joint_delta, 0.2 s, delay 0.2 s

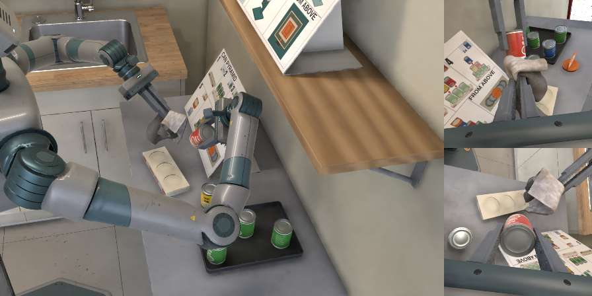R joints 61 26 -46 95 -87 93 -98, 597 -30 228, -16 60 -78, 41 76 50, 57. L joints 51 52 -51 136 -116 60 6, 536 94 243, 42 -68 -61, -90 -42 -14, 9. Torso joints 776. Base. Camera 7 -1086 1225, 40 64 -65, 87 -49 6

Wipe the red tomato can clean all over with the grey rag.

R539526458444456549614490 L497551523524543485488497 B500500500
